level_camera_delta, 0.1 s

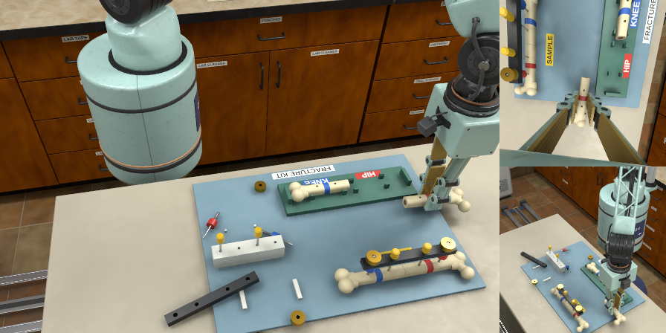R 379 727 641, 0 100 0, -15 0 99, 21. Base. Camera 775, 1 71 70, 100 -1 0

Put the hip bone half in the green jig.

R475478512500498500491
